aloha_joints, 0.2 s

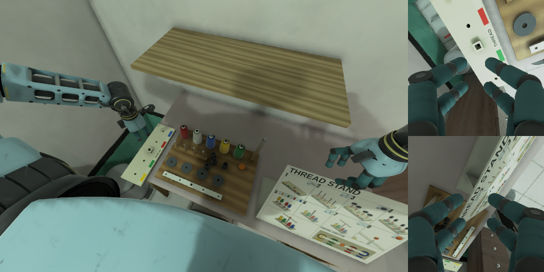R joints 79 82 -74 130 -88 95 23, 360 -300 335, -1 0 -100, -91 -41 1, 29, tips 19 -23 131, 19 23 131, -19 23 131, -19 -23 131. L joints -30 112 -1 123 -98 55 -80, 362 386 204, 4 11 -99, -54 -83 -11, 21, tips 19 19 131, 19 -19 131, -19 -19 131, -19 19 131. Torso joints 845. Base. Head 18 58. Camera 118 22 731, 50 16 -85, 31 -95 0
[-0.524, 1.949, -0.013, 2.144, -1.715, 0.968, -1.390, 0.19, 0.019, 0.019, 0.131, 0.019, -0.019, 0.131, -0.019, -0.019, 0.131, -0.019, 0.019, 0.131, 1.382, 1.437, -1.294, 2.270, -1.531, 1.659, 0.408, 0.26, 0.019, -0.023, 0.131, 0.019, 0.023, 0.131, -0.019, 0.023, 0.131, -0.019, -0.023, 0.131, 0.845, 0.000, 0.000, 0.000, 0.313, 1.011]

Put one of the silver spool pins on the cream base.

[-0.387, 1.691, -0.087, 2.103, -1.835, 1.162, -1.452, 0.19, 0.019, 0.019, 0.131, 0.019, -0.019, 0.131, -0.019, -0.019, 0.131, -0.019, 0.019, 0.131, 1.383, 1.434, -1.294, 2.268, -1.531, 1.662, 0.408, 0.27, 0.019, -0.023, 0.131, 0.019, 0.023, 0.131, -0.019, 0.023, 0.131, -0.019, -0.022, 0.131, 0.844, 0.000, 0.000, 0.000, 0.310, 1.011]
